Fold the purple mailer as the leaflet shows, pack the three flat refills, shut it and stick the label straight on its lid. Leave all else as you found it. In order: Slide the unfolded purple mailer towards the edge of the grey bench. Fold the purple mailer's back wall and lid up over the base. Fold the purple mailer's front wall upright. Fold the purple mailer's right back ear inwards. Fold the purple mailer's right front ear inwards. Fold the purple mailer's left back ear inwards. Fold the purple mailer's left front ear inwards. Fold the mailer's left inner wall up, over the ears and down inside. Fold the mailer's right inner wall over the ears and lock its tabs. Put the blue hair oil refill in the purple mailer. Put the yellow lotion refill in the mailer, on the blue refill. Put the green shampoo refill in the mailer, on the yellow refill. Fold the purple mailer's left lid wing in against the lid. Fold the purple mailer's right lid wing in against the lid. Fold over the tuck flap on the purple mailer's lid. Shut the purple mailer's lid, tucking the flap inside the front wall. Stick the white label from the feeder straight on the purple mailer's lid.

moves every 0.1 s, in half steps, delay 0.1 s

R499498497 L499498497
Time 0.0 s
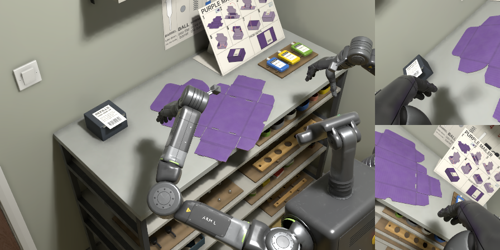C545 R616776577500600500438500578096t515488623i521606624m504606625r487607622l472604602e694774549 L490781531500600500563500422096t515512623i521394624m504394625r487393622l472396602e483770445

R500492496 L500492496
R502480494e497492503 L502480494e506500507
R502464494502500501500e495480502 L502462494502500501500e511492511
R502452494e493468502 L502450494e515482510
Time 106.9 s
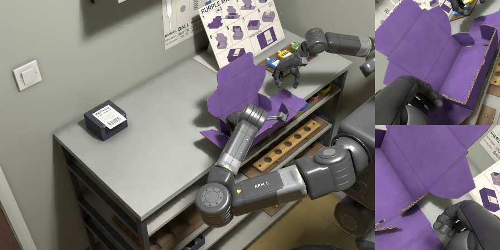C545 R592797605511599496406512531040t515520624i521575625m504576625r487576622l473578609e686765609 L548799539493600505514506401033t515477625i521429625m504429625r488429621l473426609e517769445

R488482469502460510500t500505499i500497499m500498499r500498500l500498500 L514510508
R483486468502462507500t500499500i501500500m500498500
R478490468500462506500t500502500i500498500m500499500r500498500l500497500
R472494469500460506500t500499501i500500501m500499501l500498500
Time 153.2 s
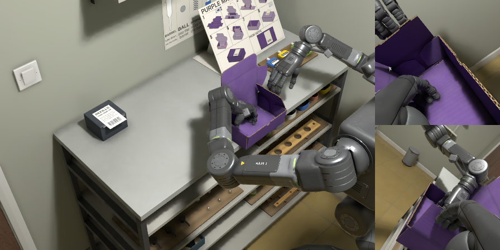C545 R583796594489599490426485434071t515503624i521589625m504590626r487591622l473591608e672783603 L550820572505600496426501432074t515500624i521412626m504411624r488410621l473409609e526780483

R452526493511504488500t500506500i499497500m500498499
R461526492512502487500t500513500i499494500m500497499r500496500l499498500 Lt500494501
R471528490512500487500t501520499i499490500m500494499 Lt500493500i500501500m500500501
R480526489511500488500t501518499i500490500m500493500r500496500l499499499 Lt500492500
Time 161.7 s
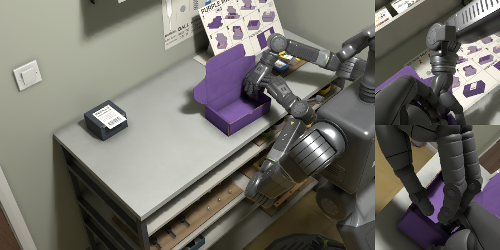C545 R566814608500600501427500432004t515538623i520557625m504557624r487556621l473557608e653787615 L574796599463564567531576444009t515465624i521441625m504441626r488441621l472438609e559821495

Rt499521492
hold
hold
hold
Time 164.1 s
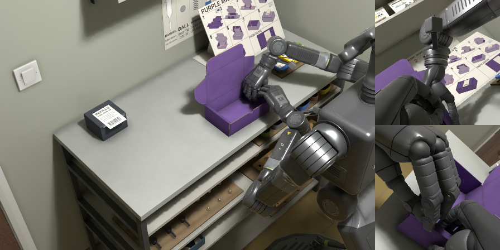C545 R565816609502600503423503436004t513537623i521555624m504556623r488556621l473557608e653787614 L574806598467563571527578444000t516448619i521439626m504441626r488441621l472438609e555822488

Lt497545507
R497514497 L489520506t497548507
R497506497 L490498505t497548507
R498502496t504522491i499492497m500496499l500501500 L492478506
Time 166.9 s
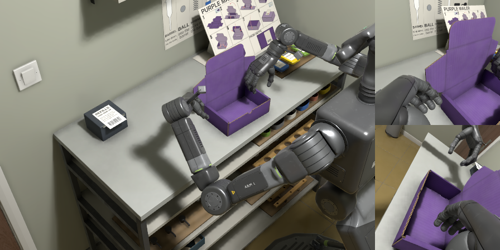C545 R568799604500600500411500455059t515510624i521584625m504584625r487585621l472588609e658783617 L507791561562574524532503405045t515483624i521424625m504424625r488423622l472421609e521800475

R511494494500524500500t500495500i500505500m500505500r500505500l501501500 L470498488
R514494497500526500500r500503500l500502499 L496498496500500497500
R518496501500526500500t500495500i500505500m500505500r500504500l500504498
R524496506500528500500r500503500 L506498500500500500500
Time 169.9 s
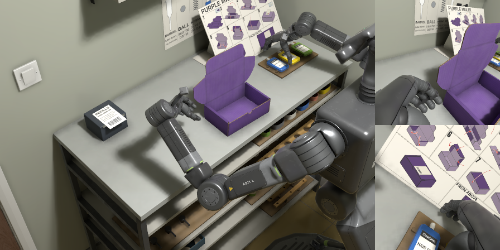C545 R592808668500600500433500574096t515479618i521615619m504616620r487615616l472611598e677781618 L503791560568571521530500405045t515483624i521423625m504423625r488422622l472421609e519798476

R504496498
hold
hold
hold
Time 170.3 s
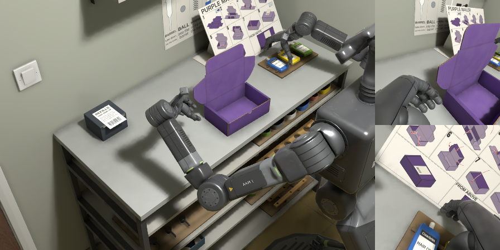C545 R592807668500600500433500574096t515479618i521615619m504616620r487615616l472611598e677781618 L503790559568570521530500405045t515483624i521423625m504423625r488422622l472421609e519798475

R501524499
R500550497e507512493
R500554497
R500536500
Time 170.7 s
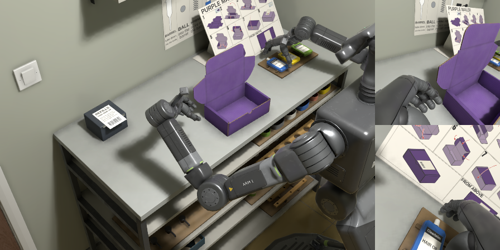C545 R592815668500600500433500574096t515479618i521615619m504616620r487615616l472611598e678783617 L503790559568571521530500405045t515483624i521423625m504423625r488422622l472421609e519798475

R501520499
L501498499
hold
Rt500502501i500498502m500497502r501498501l500499500
Rt500505502i500499501m500499501
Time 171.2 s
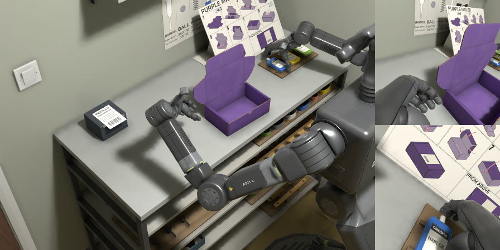C545 R592818668500600500433500574096t515479618i521615619m504615620r487615616l472611598e678784616 L503790559568571521530500405045t515483624i521423625m504423625r488422622l472421609e520798475

Rt500503501i500498501m500498501r500499501l500498501
Ri500497501r500497502l499500500
Rt500506502i500494503m500497501
Rt500501501i500499501m500499501
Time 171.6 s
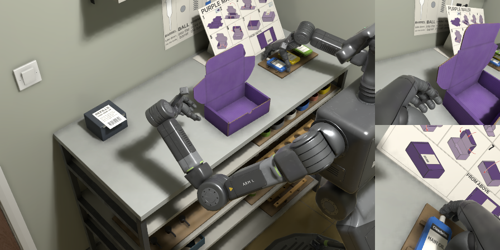C545 R592818668500600500433500574096t515484620i521610621m504613622r488612619l473606601e678784616 L504790560568571521530500405045t515483624i521423625m504423625r488422622l472421609e519798475

Rt500504502i500498501m500498501
Rt500498500i500501500m500499501
Rt500501500i500497501m500499500r500498502l499500500
Rt500507502i500494503m500497501
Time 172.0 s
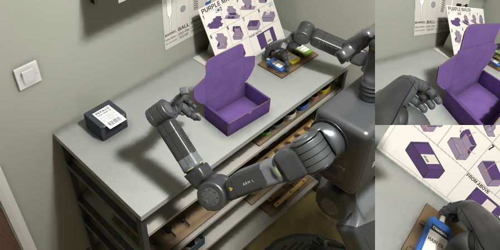C545 R592818668500600500433500574096t515485621i521609622m504611623r488611620l472606601e678784616 L504790560568571521530500405045t515483624i521423625m504423625r488422622l472421609e519798475

Rt500501501i500499501m501500500
Rt500504501i500497500m500499500l500501499
Rt500509502i500495501m500498500r500496501l500499501
Rt500511502i500493502m500496501r500495501l500499501
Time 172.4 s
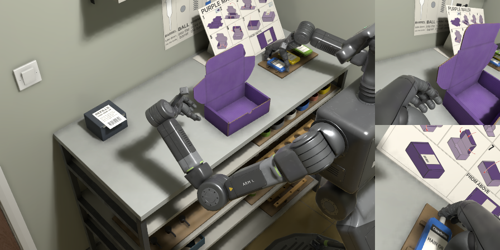C545 R592818668500600500433500574096t515493623i521603624m504609623r488607622l472603603e678784616 L504790560568571521530500405045t515483624i521423625m504423625r488422622l472421609e519798475

Rt500510502i500495502m500496501
Rt500506501
Rt500504501m500495502r500499500
Rt500501501i500501500m500498501r500500499
Rt500500499m500499500r500499500
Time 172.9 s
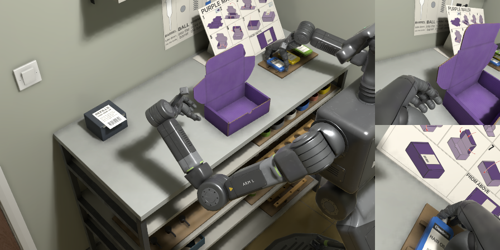C545 R592818668500600500433500574096t516494624i521600626m504610623r488604622l472602604e678784616 L503790559568571521530500405045t515483624i521423625m504423625r488422622l472421609e519798475

Rt500493498m500499500r500499500l500498501
Rt500501500i500496501m500497501r500496500
Rt500509502i500492501m500495501
Rt500514503i500492502m500495501
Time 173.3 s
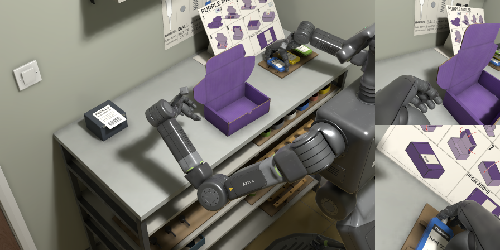C545 R592818668500600500433500574094t516493624i521596627m504609624r488600621l473598605e678784616 L504790560568571521530500405045t515483624i521423625m504423625r488422622l472421609e519798475

Ri500495501m500495501
Rt500517504i500489500m500488503r500497500l499499501
Rm500488502r500494500l499496502
hold
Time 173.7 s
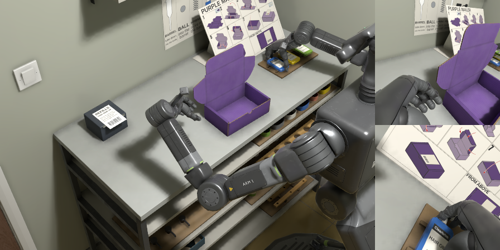C545 R592817668500600500433500574093t515492624i521593626m504607624r488597621l472597606e678784616 L503790559568571521530500405045t515483624i521423625m504423625r488422622l472421609e519798475

Ri500493500m500490501l500498501
Rm500491501
hold
R503478494
R502436489500498500500
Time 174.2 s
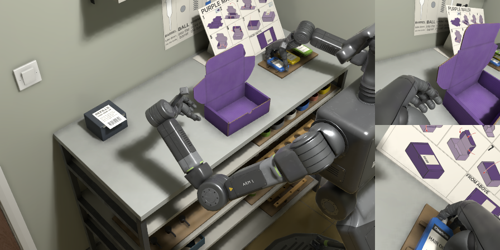C545 R592815667500600500433500574093t516492624i521594626m504608624r488594621l472595607e678783616 L503790560568571521530500405045t515483624i521423625m504423625r488422622l472421609e519798475

R503416465501492501500
R506432429500484500500
R511458401500478500500
R510472389500476500500
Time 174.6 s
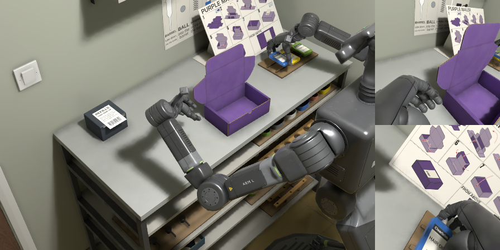C545 R594803653500600501425499566093t516492625i521594626m504608624r488594621l472595607e683780617 L504790559568570521530500405045t515483624i521423625m504423625r488422622l472421609e520798475

R510480386500474500500t499517503i500491501m501490502
R509482385499474499500
R502484390499470499500
R488484399497466500500
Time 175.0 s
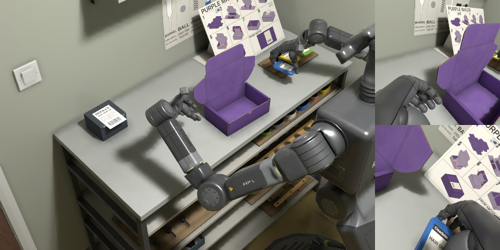C545 R594799631500600501414500550093t516492624i521594626m504608625r488594621l472595607e689779616 L504790559568571521530500405045t515483624i521423625m504423625r488422622l472421609e519798475

R474490410497462500500
R463492428499460499500
R455496442500460500500
R451496449500460500500
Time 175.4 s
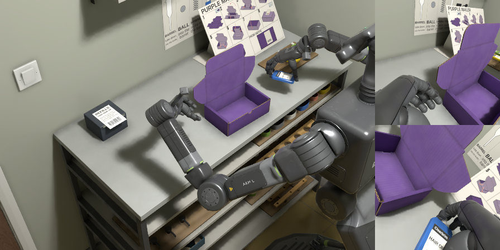C545 R588798618500600500404500528093t515492624i521594626m504608625r488594621l472595607e683781616 L503790559568571521530500405045t515483624i521423625m504423625r488422622l472421609e519798475

R453498451499460501500
R454496452499460501500
R453496451500460500500
R450496454500460500500
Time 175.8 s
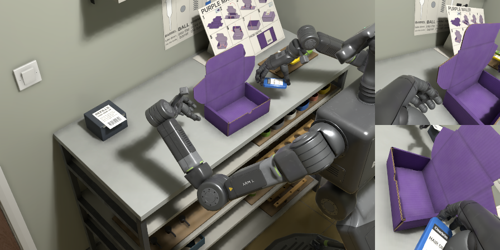C545 R578798609500600500400500500093t515492624i521594626m504608625r488594621l472595607e672783617 L503790560568571521530500405045t515483624i521423625m504423625r488422622l472421609e519798475

R449496458500460500500
R449498461499462501500t500516503m500490501
R446498464499462501500
R442500465500460500500
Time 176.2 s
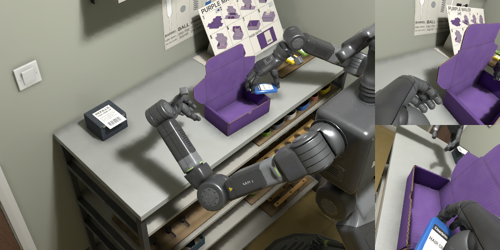C545 R565798600501600500405500469093t516492624i521594626m504607625r488594621l472595607e658784617 L503790559568571521530500405045t515483624i521423625m504423625r488422622l472421609e519798475

R438500470501460501500
R438502472501462501500
R440514477499464501500
R441536481499466501500
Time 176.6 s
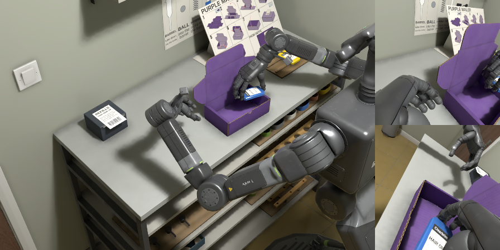C545 R554800595501600500415501447093t516492624i521594626m504607625r488594621l472595607e643783614 L503790559568570521530500405045t515483624i521423625m504423625r488422622l472421609e520798475

R451562488499474501500
R469586498501488501500
R487588505
R499568504
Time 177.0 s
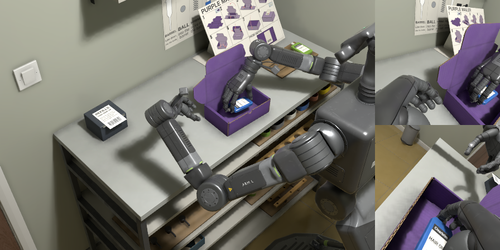C545 R546815594501600500422501438093t516492624i521594626m504607625r488594621l472595607e637788610 L503790559568570521530500405045t515483624i521423625m504423625r488422622l472421609e519798475

R501538501
R503514500
hold
hold
